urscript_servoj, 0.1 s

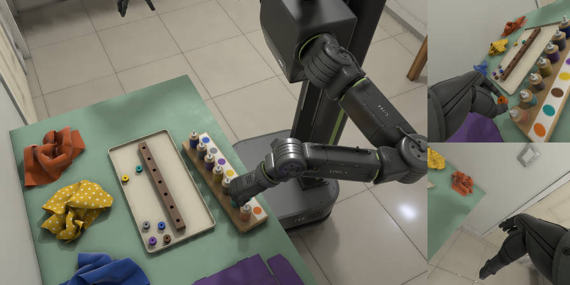R joints -19 127 22 120 90 -46 54, 493 -281 248, 0 0 -100, 100 0 0, 81, tips 13 -10 103, 18 89 104, 3 90 105, -11 90 102, -24 88 86. L joints 116 113 -113 130 77 -60 10, 368 413 128, 1 0 -100, -99 16 -1, 6, tips 13 -27 104, 13 -54 105, 6 -37 53, -8 -34 48, -18 -34 43. Torso joints 613. Base. Camera 594 910 1065, -18 -58 -79, -96 29 0
servoj([-0.3264, 2.2199, 0.3783, 2.0866, 1.5721, -0.8072, 0.9481]) # right
rq_move(0) # right
set_thumb([0.013, -0.010, 0.103]) # right
set_index([0.018, 0.089, 0.104]) # right
set_middle([0.003, 0.090, 0.105]) # right
set_ring([-0.011, 0.090, 0.102]) # right
set_little([-0.024, 0.088, 0.086]) # right
servoj([2.0271, 1.9755, -1.9700, 2.2657, 1.3388, -1.0555, 0.1819]) # left
rq_move(237) # left
set_thumb([0.013, -0.027, 0.104]) # left
set_index([0.013, -0.054, 0.105]) # left
set_middle([0.006, -0.037, 0.053]) # left
set_ring([-0.008, -0.034, 0.048]) # left
set_little([-0.018, -0.034, 0.043]) # left
set_torso([0.613])
set_base([0.000, 0.000, 0.0000])

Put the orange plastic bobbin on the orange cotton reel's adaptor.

servoj([-0.3286, 2.2210, 0.3780, 2.0863, 1.5696, -0.8056, 0.9501]) # right
servoj([2.0197, 2.0251, -1.9683, 2.2698, 1.3557, -1.0605, 0.1220]) # left
rq_move(255) # left
set_thumb([0.014, -0.040, 0.100]) # left
set_index([0.015, -0.040, 0.101]) # left
set_middle([0.006, -0.038, 0.053]) # left
set_ring([-0.008, -0.035, 0.047]) # left
set_little([-0.018, -0.035, 0.043]) # left
set_base([0.000, 0.000, 0.0001])
